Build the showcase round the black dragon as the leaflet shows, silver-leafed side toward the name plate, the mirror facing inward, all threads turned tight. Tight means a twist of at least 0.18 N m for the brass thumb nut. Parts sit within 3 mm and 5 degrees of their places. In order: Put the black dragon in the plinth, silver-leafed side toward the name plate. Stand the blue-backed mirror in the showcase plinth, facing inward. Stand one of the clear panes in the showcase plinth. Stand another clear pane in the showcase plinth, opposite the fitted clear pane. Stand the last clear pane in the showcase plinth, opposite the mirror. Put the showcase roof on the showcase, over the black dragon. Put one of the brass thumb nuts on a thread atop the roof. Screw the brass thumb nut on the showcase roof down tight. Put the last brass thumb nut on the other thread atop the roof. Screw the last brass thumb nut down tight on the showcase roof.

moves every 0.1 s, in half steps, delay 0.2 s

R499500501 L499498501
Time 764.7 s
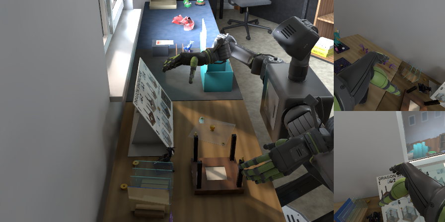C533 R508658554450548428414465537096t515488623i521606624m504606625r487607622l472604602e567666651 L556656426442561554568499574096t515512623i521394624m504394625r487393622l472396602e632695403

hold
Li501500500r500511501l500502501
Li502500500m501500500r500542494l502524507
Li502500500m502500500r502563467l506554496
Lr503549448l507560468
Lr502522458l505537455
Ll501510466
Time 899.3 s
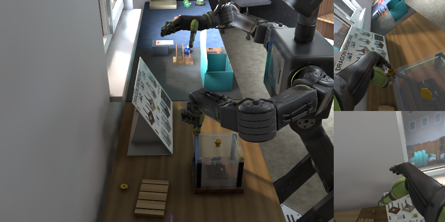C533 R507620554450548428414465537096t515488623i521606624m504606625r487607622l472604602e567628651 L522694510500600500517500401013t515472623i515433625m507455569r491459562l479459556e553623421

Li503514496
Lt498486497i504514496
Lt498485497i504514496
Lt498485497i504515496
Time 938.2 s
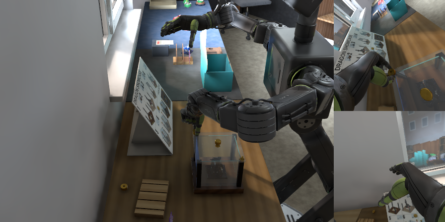C533 R507620554450548428414465537096t515488623i521606624m504606625r487607622l472604602e567628651 L522695510500600500517500401010t515470624i515435625m507456564r490459557l478459552e553624421

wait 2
Lt501491498i501509498m500500501r500500501l500500501
Lt500502500i500498500m500501503r500501502l500501502
Lt500505500i500495500r500501503
Lm500500503l501501502
Lt501503500i499498500r500500502
Lt502501500m500500502r500500502l501500502
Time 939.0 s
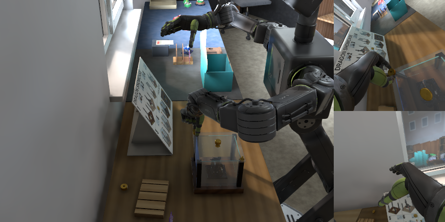C533 R507620554450548428414465537096t515488623i521606624m504606625r487607622l472604602e567628651 L522695510500600500517500401015t515474624i515432625m507456565r490459559l478460553e553624421

Lm500500502
Lt501496499i501504499
Lt500489498i501511498r500500501l500500501
Lt500484497i502516497m500500501
Lt497487497i502514497
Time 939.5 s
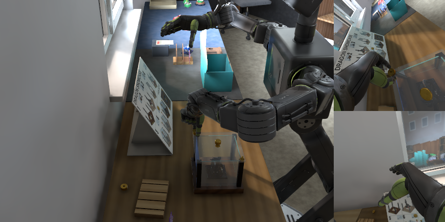C533 R507620554450548428414465537096t515488623i521606624m504606625r487607622l472604602e567628651 L522695510500600500517500401014t517473624i515433625m507456568r490459561l479460555e553624421

Lt497487497i502514497m500500501r500500501
Lt497487497i503514496
Lt497486497i505514496m500500501
Lt496485497i505515496
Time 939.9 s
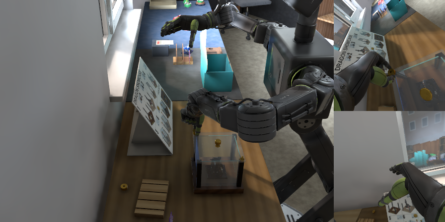C533 R507620554450548428414465537096t515488623i521606624m504606625r487607622l472604602e567628651 L522695510500600500517500401010t515470624i515435625m507456569r490459562l478460556e553624421

Lt497484497i505515496l500500501
Lt498483497i503516496
Lt500483497
Lt502483497i499515495
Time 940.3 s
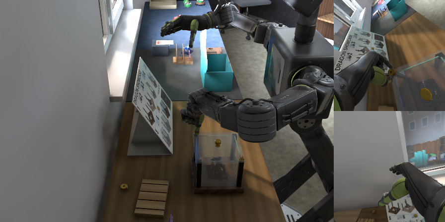C533 R507620554450548428414465537096t515488623i521606624m504606625r487607622l472604602e567628651 L522695510500600500517500402008t509469624i522437626m507456569r490459563l478460556e553624421

Lt496497500i502502500
Lt496500500i504499500
Lt496502500i504498500
Lt499503499i501496499
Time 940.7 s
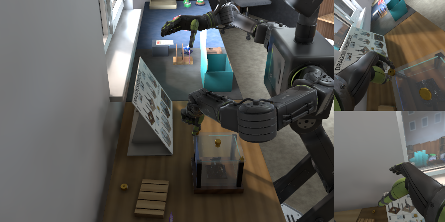C533 R507620554450548428414465537096t515488623i521606624m504606625r487607622l472604602e567628651 L522695510500600500517500402002t502465624i528441626m507456570r490459563l478460557e553624421

Lt506507500i494493500
Lt513508500i487492500
Lt515506500i485495500
Lt511501499i490500499
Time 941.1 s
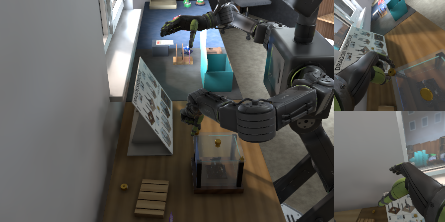C533 R507620554450548428414465537096t515488623i521606624m504606625r487607622l472604602e567628651 L522695510500600500517500401008t501469624i529436625m507456570r490459563l478460557e553624422

Lt506493498i497507499
Lt502487497i501514498
Lt501485497i502515497
Lt497487497
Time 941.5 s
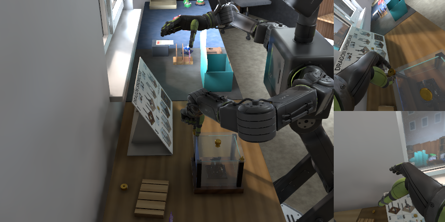C533 R507620554450548428414465537096t515488623i521606624m504606625r487607622l472604602e567628651 L522695510500600500517500401012t516472623i515433625m507456570r490459563l478460557e553624422

Li503514496
Lt497486497i504514496
Lt496486497i504515496
Lt497484497i504515496
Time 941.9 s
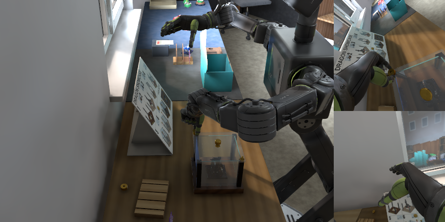C533 R507620554450548428414465537096t515488623i521606624m504606625r487607622l472604602e567628651 L522695510500600500517500401010t515470624i516435625m507456570r490459563l478460557e553624421

Lt498483497i504516496
Lt499483497
Lt501483497i500516496
Lt503484497i498515495
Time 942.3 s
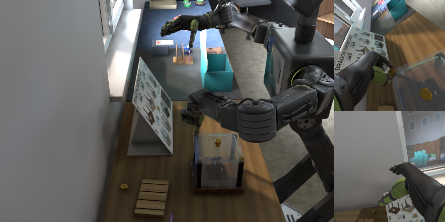C533 R507620554450548428414465537096t515488623i521606624m504606625r487607622l472604602e567628651 L522695510500600500517500402007t507469624i523437626m507456570r490459563l478460557e553624421

Lt496498499i503501499
Lt495501500i505498500
Lt497503500i503496500
L501500501t503506500i497494500
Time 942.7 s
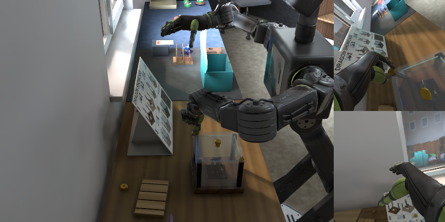C533 R507620554450548428414465537096t515488623i521606624m504606625r487607622l472604602e567628651 L522695510500600500517500402002t501465624i529440625m507456570r490459563l478460557e553624421

Lt511508500i490492500
Lt515507500i485493500
Lt513503500i488498500
Lt508497499i494504499
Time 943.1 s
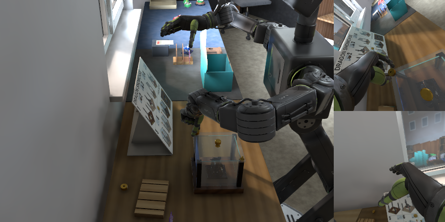C533 R507620554450548428414465537096t515488623i521606624m504606625r487607622l472604602e567628651 L522695510500600500517500401013t506472624i524433626m507456570r490459563l478460557e553624422

Lt503489498i499512498
Lt501485497i502515497
Lt497487497i502514497
Lt497487496
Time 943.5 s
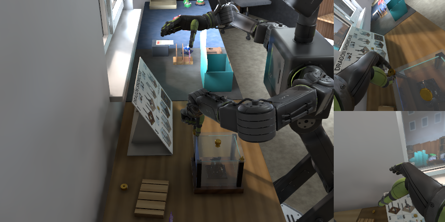C533 R507620554450548428414465537096t515488623i521606624m504606625r487607622l472604602e567628651 L522695510500600500517500401011t516471624i515434625m507456570r490459563l478460557e553624422

Lt497486496i503514496
Lt497486496i504514495
Lt497485496i505515495
Lt497483497i504515496
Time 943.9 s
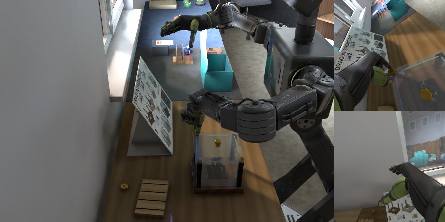C533 R507620554450548428414465537096t515488623i521606624m504606625r487607622l472604602e567628651 L522695510500600500517500401010t514470624i516435626m507456570r490459563l478460557e553624422

L501498499t498483497i503515496
Lt499482497i501515496
Li499516496
Lt496497500i503503500
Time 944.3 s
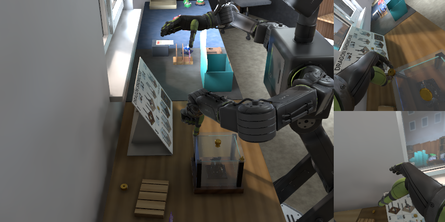C533 R507620554450548428414465537096t515488623i521606624m504606625r487607622l472604602e567628651 L522695510500600500517500402006t506468624i525438626m507456570r490459563l478460557e553624421

Lt495500500i504499500
Lt496501500i504498500
Lt500504499i500495499
Lt508507500i493493500
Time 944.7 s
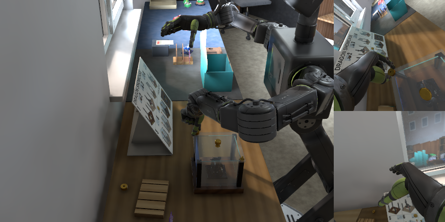C533 R507620554450548428414465537096t515488623i521606624m504606625r487607622l472604602e567628651 L522695510500600500517500402003t499466624i530440626m507456570r490459563l478460557e553624422

Lt514508500i486492500
Lt515506500i486495500
Lt510500499i491501499
Lt505492498i498509498
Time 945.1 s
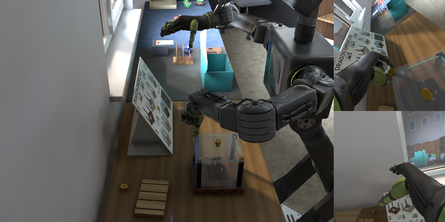C533 R507620554450548428414465537096t515488623i521606624m504606625r487607622l472604602e567628651 L522695510500600500517500401013t507472624i523433626m507456570r490459563l478460557e553624422

Lt501486497i501515497
Lt498486497i503515497
Lt497487497i502514497
Li503514496
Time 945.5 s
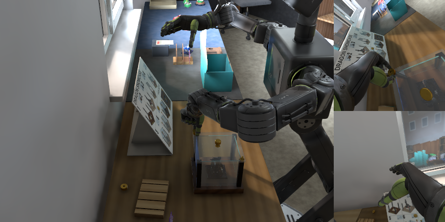C533 R507620554450548428414465537096t515488623i521606624m504606625r487607622l472604602e567628651 L522695510500600500517500401010t516470623i515435625m507456570r490459563l478460557e553624422

Lt497486497i503514496
Lt497485497i505515496
Lt497484497
Lt498483497i504516496
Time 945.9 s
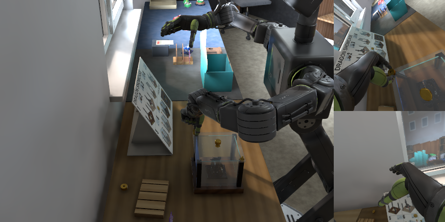C533 R507620554450548428414465537096t515488623i521606624m504606625r487607622l472604602e567628651 L522695510500600500517500402009t513470624i517435626m507456570r490459563l478460557e553624421

Lt500483497
Lt501483497i500516495
Lt497497499i503503499
Lt496499500i504501500
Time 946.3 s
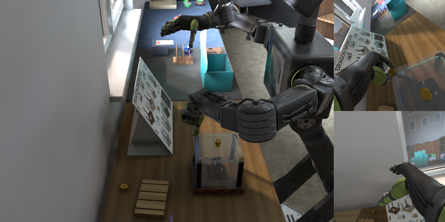C533 R507620554450548428414465537096t515488623i521606624m504606625r487607622l472604602e567628651 L522695510500600500517500402005t505467624i526439626m507456570r490459563l478460557e553624421

Lt495501500i504498500
Lt498503500i501497500
Lt504506500i495494500
Lt512508500i488492500
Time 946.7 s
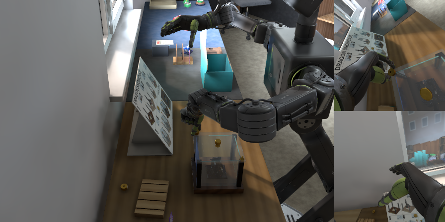C533 R507620554450548428414465537096t515488623i521606624m504606625r487607622l472604602e567628651 L522695510500600500517500402003t499466624i531440626m507456570r490459563l478460557e553624421

Lt516507500i485494500
Lt513502499i490498499
Lt507495499i496506499
Lt502488498i500513498
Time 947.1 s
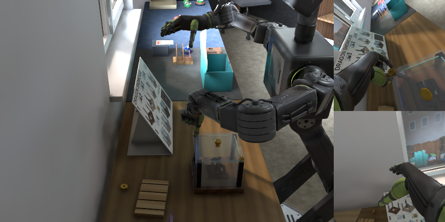C533 R507620554450548428414465537096t515488623i521606624m504606625r487607622l472604602e567628651 L522695510500600500517500401015t510473624i520431626m507456570r490459563l478460557e553624422

Lt501485497i502515497
Lt497487497i502514497
hold
Lt496487496i503514496
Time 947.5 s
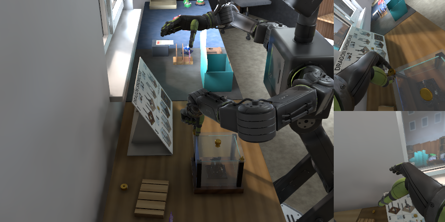C533 R507620554450548428414465537096t515488623i521606624m504606625r487607622l472604602e567628651 L522695510500600500517500401010t516470624i515435625m507456570r490459563l478460557e553624422

Lt496486496i504514495
Lt497485496i505515495
Lt497484497i504515496
Lt499483497i503516496
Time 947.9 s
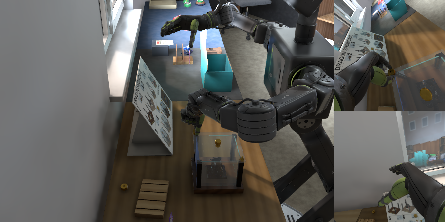C533 R507620554450548428414465537096t515488623i521606624m504606625r487607622l472604602e567628651 L522695510500600500517500402009t511470624i519436625m507456570r490459563l478460557e553624421

Lt500483498
Lt502483497i499515495
Lt496498500i503502500
Lt494501499i504499499
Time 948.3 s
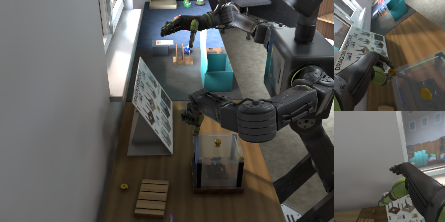C533 R507620554450548428414465537096t515488623i521606624m504606625r487607622l472604602e567628651 L522695510500600500517500402004t505467624i526439626m507456570r490459563l478460557e553624421

Li503498500
Lt501505500i499495500
Lt509508500i491493500
Lt515508500i486493500
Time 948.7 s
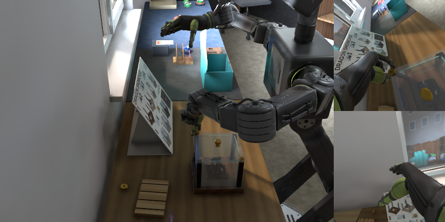C533 R507620554450548428414465537096t515488623i521606624m504606625r487607622l472604602e567628651 L522695510500600500517500402004t499466624i531439625m507456570r490459563l478460557e553624422

Lt514505500i486495500
Lt509498499i493502499
Lt504490498i499510498
Lt501485497i502516497
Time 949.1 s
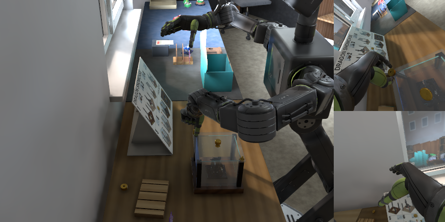C533 R507620554450548428414465537096t515488623i521606624m504606625r487607622l472604602e567628651 L522695510500600500517500401016t513474624i517431626m507456570r490459563l478460557e553624422

Lt497486497i502515497
hold
Li503514496
Lt497486497i504514496
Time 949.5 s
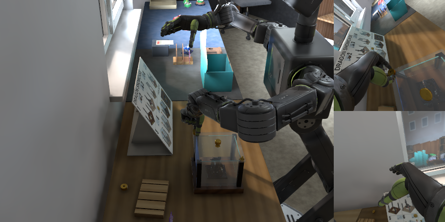C533 R507620554450548428414465537096t515488623i521606624m504606625r487607622l472604602e567628651 L522695510500600500517500401010t515471624i515435625m507456570r490459563l478460557e553624422

Lt496485496i504515495
Lt496484496i504516495
Lt497483497i503516496
Lt499483497i502516496
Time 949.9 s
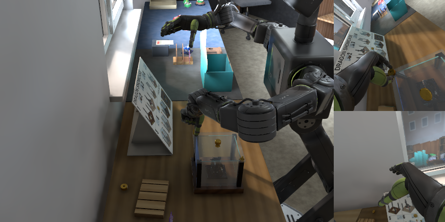C533 R507620554450548428414465537096t515488623i521606624m504606625r487607622l472604602e567628651 L522695510500600500517500402009t511470624i520436626m507456570r490459563l478460557e553624421

Lt501483497i500516496
Lt495496499i503503499
Lt494499499i504500499
Lt493500499i504498499
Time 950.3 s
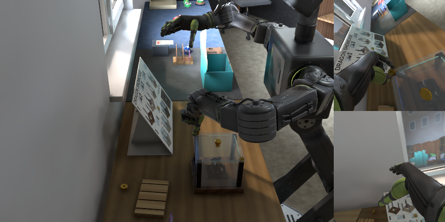C533 R507620554450548428414465537096t515488623i521606624m504606625r487607622l472604602e567628651 L522695510500600500517500402004t505467625i528440626m507456570r490459563l478460557e553624421

Lt498503500i500497500
Lt506507500i494493500
Lt513508500i487493500
Lt516506500i486494500
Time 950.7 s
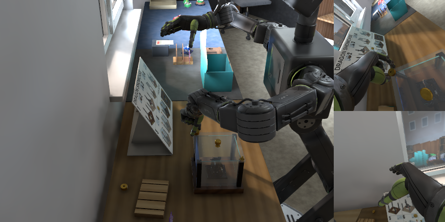C533 R507620554450548428414465537096t515488623i521606624m504606625r487607622l472604602e567628651 L522695510500600500517500402008t501469624i529436625m507456570r490459563l478460557e553624422

Lt511501500i490500500
Lt506493499i497507499
Lt502487497i501514498
Lt501485497i502515497
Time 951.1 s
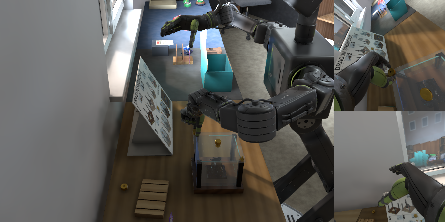C533 R507620554450548428414465537096t515488623i521606624m504606625r487607622l472604602e567628651 L522695510500600500517500401015t516474624i515432625m507456570r490459563l478460557e553624422

Lt497487497
hold
Lt496486496i503514496
Lt496486496i505515495
Lt496485497i506515496
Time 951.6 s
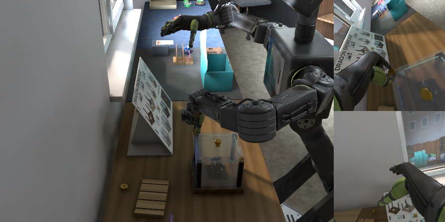C533 R507620554450548428414465537096t515488623i521606624m504606625r487607622l472604602e567628651 L522695510500600500517500402009t515470624i515435626m507456570r490459563l478460557e553624421

Lt496483497i505516496
L503500500t496483497i502516496
Lt497482496i500517495
hold
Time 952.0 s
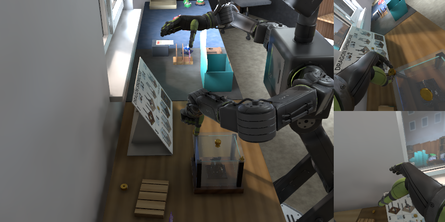C533 R507620554450548428414465537096t515488623i521606624m504606625r487607622l472604602e567628651 L522695510500600500518500402008t512469625i523436626m507456570r490459563l478460557e553624421

Lt499489498i500509497
Lt493495499i502502499
Lt489499499i504498500
Lt492500498i502496500
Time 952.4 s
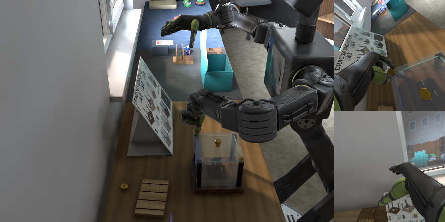C533 R508620554450548428414465537096t515488623i521606624m504606625r487607622l472604602e567628651 L522695510500600500518500402005t508468625i528441625m507456570r490459563l478460557e553624421

Lt502505499i497493500
Lt511508499i490492500
Lt514507500i486494500
Lt499499500i501501500
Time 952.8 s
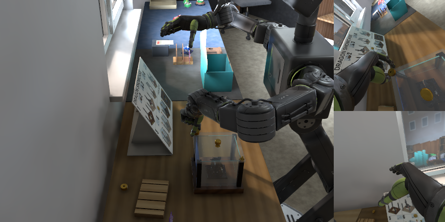C533 R507620554450548428414465537096t515488623i521606624m504606625r487607622l472604602e567628651 L522695510500600500517500402007t500468624i530437625m507456570r490459563l478460557e553624422

Lt501500500i499500500m500500502r500500501
Lt505502500i495499500m499500505r500500502l500500502
hold
Lt505503501i497498501r500500502
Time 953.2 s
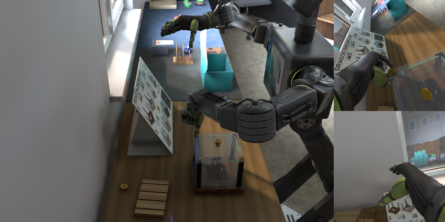C533 R507620554450548428414465537096t515488623i521606624m504606625r487607622l472604602e567628651 L522695510500600500517500401013t508472624i522432626m507456571r490459563l478460557e553624422

Lt501509502i500493501m500500506r500501501l501501501
Lt500519502i501483502m499492530
Lt500530499i504472499m499464547
Lt501525498i506472497m500442540
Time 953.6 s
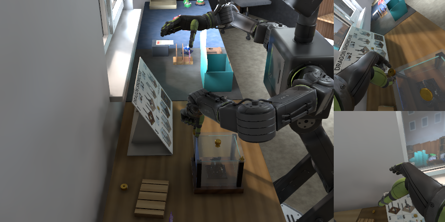C533 R507620554450548428414465537096t515488623i521606624m504606625r487607622l472604602e567628651 L522695510500600500517500401020t515478625i517428626m506456576r490459565l478460559e553624422

Lt501517497i506485498m501449519
Lt500508498i503494499
Li501498499m501490499
Lt500502499
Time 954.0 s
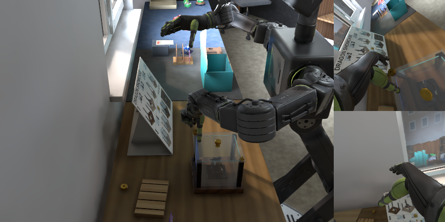C533 R507620554450548428414465537096t515488623i521606624m504606625r487607622l472604602e567628651 L522695510500600500517500401093t515508624i522396625m505404626r490460566l479461559e553624422

L503498500500496500500t500489501i500510500m500511500
L503498500500488500500t500486501i500510500
L504498498500478500500t500485501i500509499m500512500
L503500497500468500500t500488500i501509499m500512500
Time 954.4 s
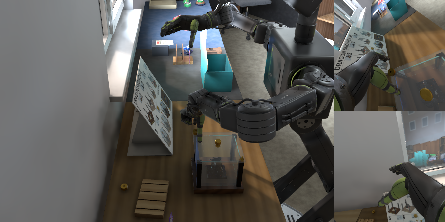C533 R507620554450548428414465537096t515488623i521606624m504606625r487607622l472604602e567628651 L522695510500600500520500402088t515505624i523404626m506401625r490460566l479461559e553623422

L503498497499464501500t500487500i501511500m500512500
L504498498500462500500t500487500i500513500m500512500
L503498500500462500500t500489500i500513500m500512500
L503498500500462500500t500495499i500503500m500503499
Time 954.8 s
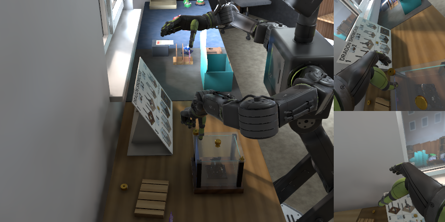C533 R507620554450548428414465537096t515488623i521606624m504606625r487607622l472604602e567628651 L522695510500600500542500409056t515488625i524417625m506417626r490460566l479461559e554620421

L503498500500462500500t500500499i500503500m500503500
L503500500500464500500t500498500i500502500m500503500
L503500500500466500500t501486498i499509499m500509498r500500498l500500498
L501498501500472500500t500498500i500502500m500502500r499500500l500501500
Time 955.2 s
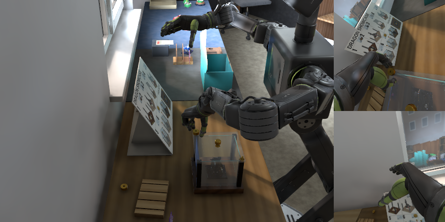C533 R507620554450548428414465537096t515488623i521606624m504606625r487607622l472604602e567628651 L522695510500600500563500422042t515481624i524424625m506424625r490460566l479461559e554623421

L501496501500480500500t501488498i499507499m500506499r500500499l500500499
Lt499506501i500497500m500497501r500500502l500500501
Lr500500501
Li501496501
